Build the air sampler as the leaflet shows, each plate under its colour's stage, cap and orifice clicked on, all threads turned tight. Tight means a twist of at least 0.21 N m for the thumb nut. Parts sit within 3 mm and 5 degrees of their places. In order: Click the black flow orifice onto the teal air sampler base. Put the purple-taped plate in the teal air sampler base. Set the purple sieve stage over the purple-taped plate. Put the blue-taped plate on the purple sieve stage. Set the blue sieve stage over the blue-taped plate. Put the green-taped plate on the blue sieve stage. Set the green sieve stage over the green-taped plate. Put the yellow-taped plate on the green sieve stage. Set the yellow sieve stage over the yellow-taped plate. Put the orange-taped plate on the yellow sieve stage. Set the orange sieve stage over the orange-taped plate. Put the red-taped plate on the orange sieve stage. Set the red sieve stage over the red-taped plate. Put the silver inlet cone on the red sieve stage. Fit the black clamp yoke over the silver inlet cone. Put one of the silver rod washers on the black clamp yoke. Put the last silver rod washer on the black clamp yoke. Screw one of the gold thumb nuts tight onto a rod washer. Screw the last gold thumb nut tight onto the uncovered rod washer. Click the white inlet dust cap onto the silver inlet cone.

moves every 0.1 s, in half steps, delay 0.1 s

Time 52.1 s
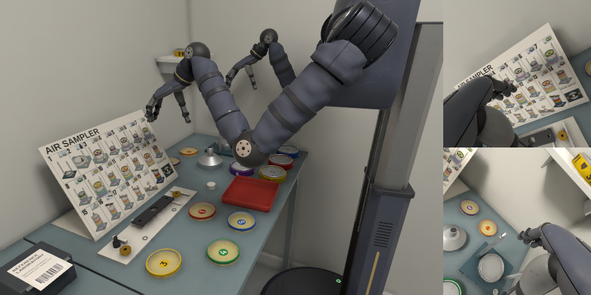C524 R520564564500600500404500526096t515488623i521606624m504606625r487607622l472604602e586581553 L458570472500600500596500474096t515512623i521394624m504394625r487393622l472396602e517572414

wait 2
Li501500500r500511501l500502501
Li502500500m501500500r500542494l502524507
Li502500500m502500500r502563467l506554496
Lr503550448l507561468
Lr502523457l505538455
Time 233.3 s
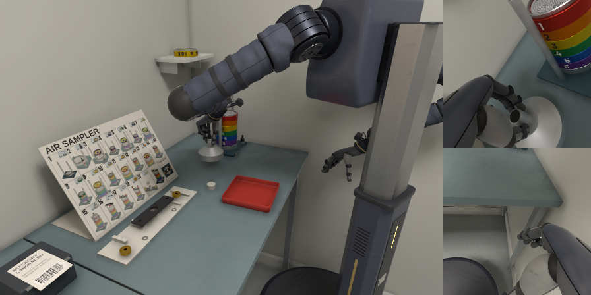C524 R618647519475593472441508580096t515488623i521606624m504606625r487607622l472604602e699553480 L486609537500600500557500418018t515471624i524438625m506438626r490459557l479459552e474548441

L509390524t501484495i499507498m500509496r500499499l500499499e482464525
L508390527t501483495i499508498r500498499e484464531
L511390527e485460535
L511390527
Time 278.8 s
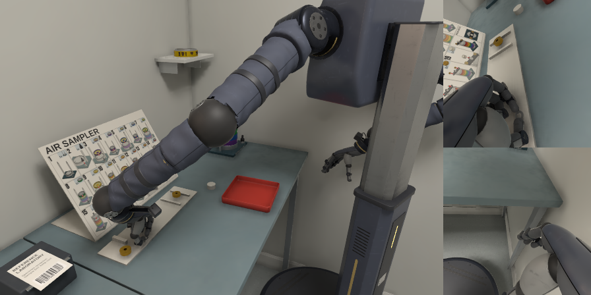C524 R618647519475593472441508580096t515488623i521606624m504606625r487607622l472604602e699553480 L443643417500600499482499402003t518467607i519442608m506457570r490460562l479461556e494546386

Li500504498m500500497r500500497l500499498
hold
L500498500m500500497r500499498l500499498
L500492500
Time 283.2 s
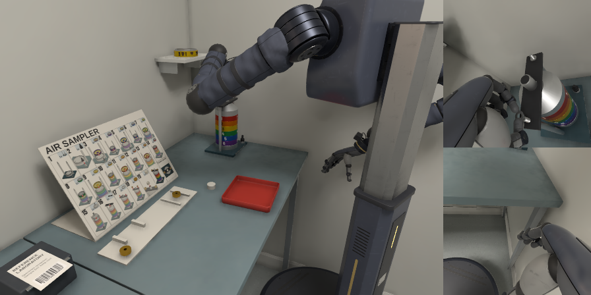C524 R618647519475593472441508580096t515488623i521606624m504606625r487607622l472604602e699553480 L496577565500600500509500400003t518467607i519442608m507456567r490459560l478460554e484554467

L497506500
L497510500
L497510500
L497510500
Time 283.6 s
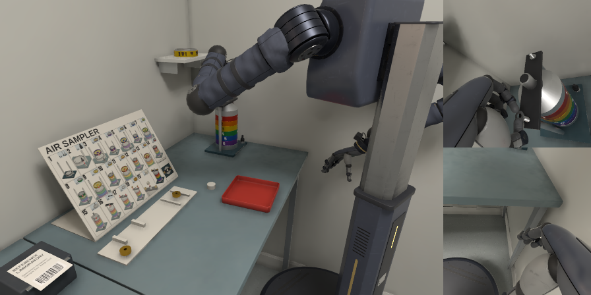C524 R618647519475593472441508580096t515488623i521606624m504606625r487607622l472604602e699553480 L495578565500600500509500400003t518467607i519442608m507456567r490459560l478460554e484554466

L497512500
L500512500
L500510500
L500508500
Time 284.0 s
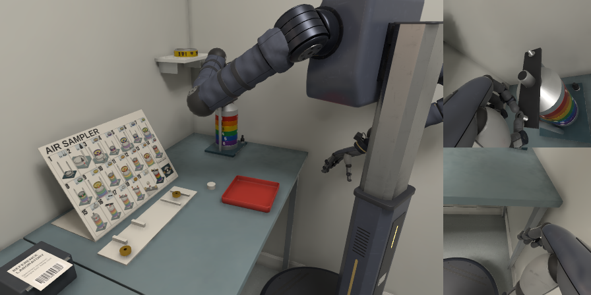C524 R618647519475593472441508580096t515488623i521606624m504606625r487607622l472604602e699553480 L495581565500600500509500400003t518467607i519442608m507456567r490459560l478460554e484555466

L500510500
L500510500
L500510500
L500510500
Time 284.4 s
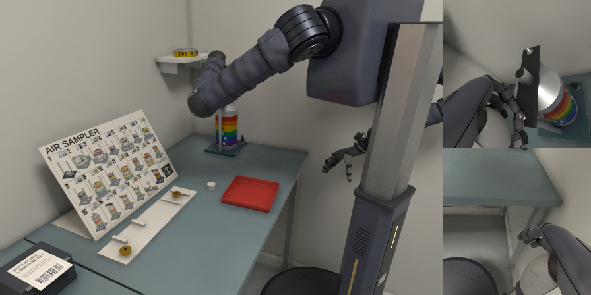C524 R618647519475593472441508580096t515488623i521606624m504606625r487607622l472604602e699553480 L495583566500600500509500400003t518467607i519442608m507456567r490459560l478460554e485556465

L500512500
L500510500
L500506500
hold
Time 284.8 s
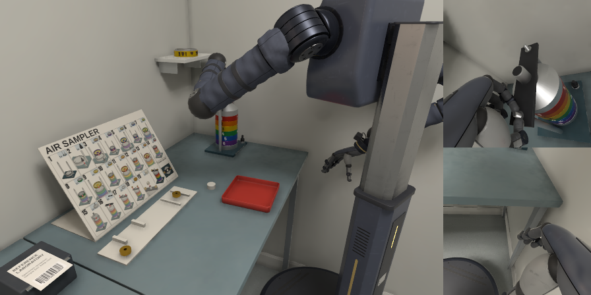C524 R618647519475593472441508580096t515488623i521606624m504606625r487607622l472604602e699553480 L495585566500600500509500400003t518467607i519442608m507456567r490459560l478460554e485557465

hold
Lm500500501r500500501l501500501
Lt500499500i500502499
Lt500501500i500499500m500500499r500500499l500500499
Lt500502500i500498500m500500499r500500499l499500499
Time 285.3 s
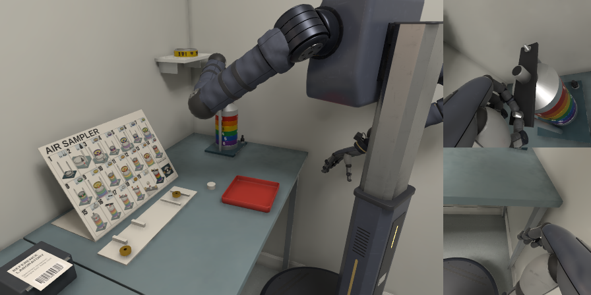C524 R618647519475593472441508580096t515488623i521606624m504606625r487607622l472604602e699553480 L495585566500600500509500400003t518467607i518442608m507456568r490459560l479460555e485557465

Lt500503500i500496500
Li499494500m500500503r500500502l500500502
Lt500501500m500501505l501500503
Lm500501505
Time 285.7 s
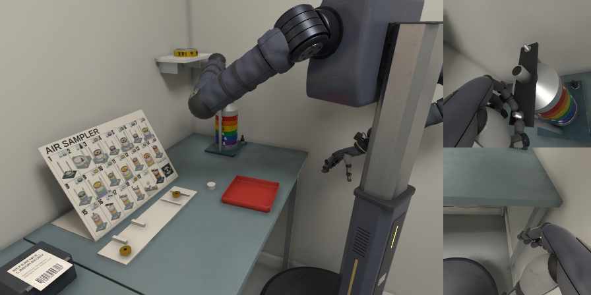C524 R618647519475593472441508580096t515488623i521606624m504606625r487607622l472604602e699553480 L495585566500600500509500400009t518470607i518436608m507456570r490459561l478460556e485557465

Li500500499m500500504r500500502
Lr500500502l500500502
hold
Lr500500502
Lr500500502l501500501
Lt500500499
L499486498r500501501
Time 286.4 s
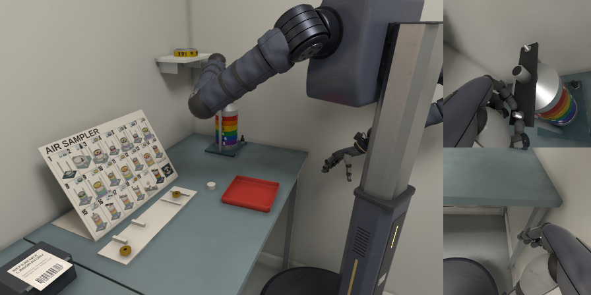C524 R618647519475593472441508580096t515488623i521606624m504606625r487607622l472604602e699553480 L495585566500600500509500400009t518470607i518436607m507456574r490459565l479460559e485557465

L496468495r500501501l500501501
L477468478
L455486457
L442508444
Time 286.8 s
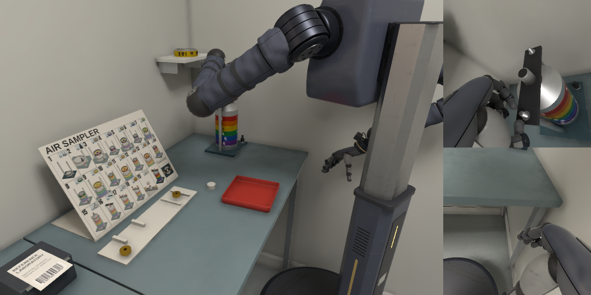C524 R618647519475593472441508580096t515488623i521606624m504606625r487607622l472604602e699553480 L492580562499600500509500400009t518470606i518436607m507456574r490460566l479461560e482555461

L439522444
L450524453
L465520466
L481512482
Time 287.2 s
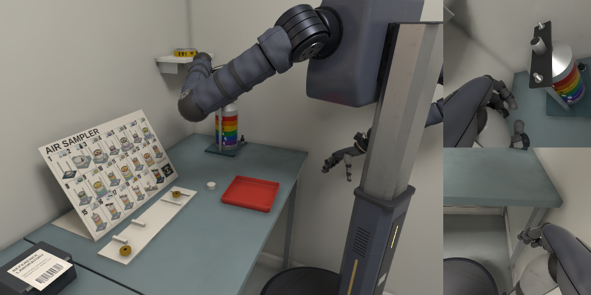C524 R618647519475593472441508580096t515488623i521606624m504606625r487607622l472604602e699553480 L480584551500600500509500400009t518470606i518436607m507456574r490460566l479461560e479555449

hold
hold
hold
Lt500501503i499498504m499500503
Lt500509511i498488513m499498516
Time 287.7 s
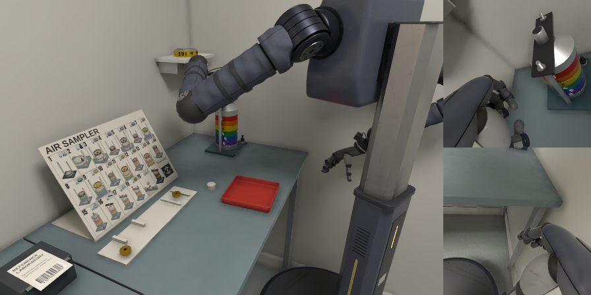C524 R618647519475593472441508580096t515488623i521606624m504606625r487607622l472604602e699553480 L478585550500600500509500400009t518470606i518436608m507456574r490460566l479461560e479555448

Lt500525518i500473517m498484537
Lt498535514i504465511m498453546
Lt499530505i504474503m498442533
Lt498517499i506489500m502458512
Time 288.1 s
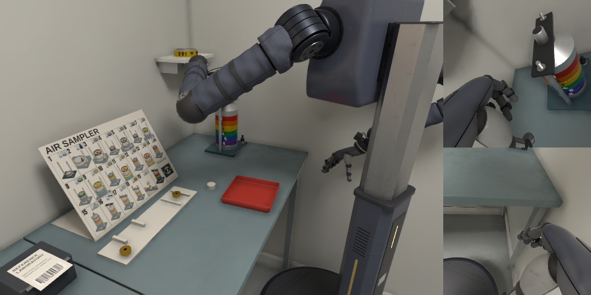C524 R618647519475593472441508580096t515488623i521606624m504606625r487607622l472604602e699553480 L478585550500600500509500400070t517500625i519403625m504427621r490460566l479461560e479555449

Lt499508498i504495499m503478500
Lm502492499
hold
hold
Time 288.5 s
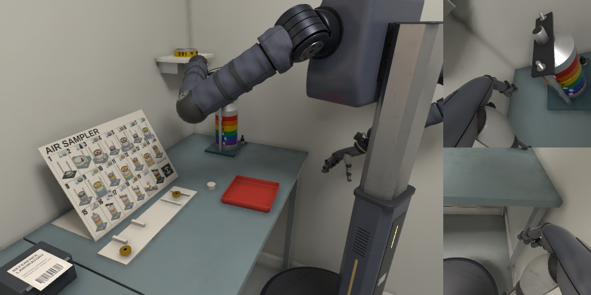C524 R618647519475593472441508580096t515488623i521606624m504606625r487607622l472604602e699553480 L478585550500600500509500400096t516512623i523397625m506394625r490460566l479461560e479555449

hold
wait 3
L486510483t499492501i501502500m500504500
L471520467t499483501i501511500m500513500
L457532447t500483501i500510500m500513500
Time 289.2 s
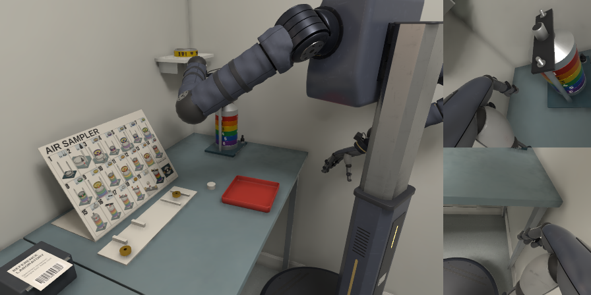C524 R618647519475593472441508580096t515488623i521606624m504606625r487607622l472604602e699553480 L475587547500600500509500400088t515504624i524402627m506399625r490460566l479461560e478555445

L449540433t500486501i500507499m500513501e492490429
L449544423t500486500i500508499m500513500
L453546419500498500500t500488500i500511500m500512500
L462544420500492500500t500495500i500511500m500512500
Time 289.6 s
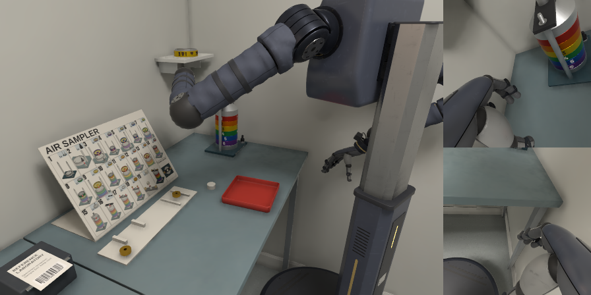C524 R618647519475593472441508580096t515488623i521606624m504606625r487607622l472604602e699553480 L464596531500600500510500400055t515486624i524415625m506416625r490460566l479461560e477552429

L468540425500486500500t500497500i500510500m500505500
L477534436500476500500t500498500i500505500m500505500
L483530444500468500500t500501500i500501500m500501500
L487526449500464500500t500495499i500502499m500504499r500500499l500499499
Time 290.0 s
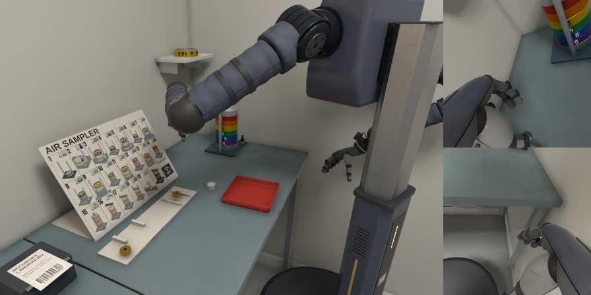C524 R618647519475593472441508580096t515488623i521606624m504606625r487607622l472604602e699553480 L459604517500600500526500403045t515483624i524423626m506424625r490460566l479461560e479550415

L490528446500462500500t500499500i500502500m500501500r499500500l501500500
L491528443500462500500t500495500i500504500m500503500r500500499l500500499
L492528442500464500500t500501500i500500501m500499500r500500501l500500501
L495528443500464500500t500501500i500499500
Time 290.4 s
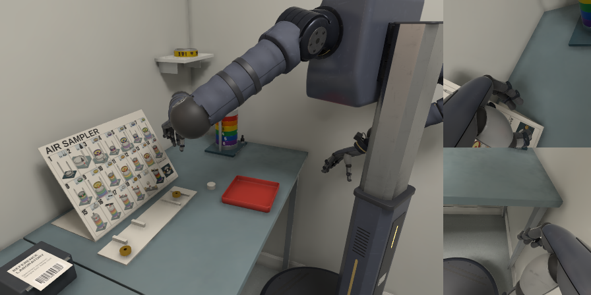C524 R618647519475593472441508580096t515488623i521606624m504606625r487607622l472604602e699553480 L456610505500600500552500414039t515480624i524426626m506426625r490460565l478461559e483550405

L499528444500464500500m500499500
L501526448497464500500
L503524449497464500500
L506524447500462500500
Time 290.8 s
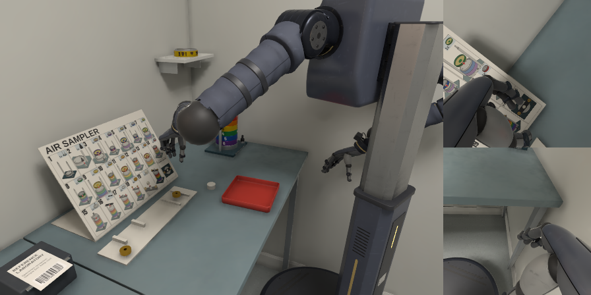C524 R618647519475593472441508580096t515488623i521606624m504606625r487607622l472604602e699553480 L456616493500600500573500432042t515481624i524425625m506425625r490460566l478461560e488551398

L505526442500462500500
L506528441500464500500
L506528441500464500500
L506526444500466500500
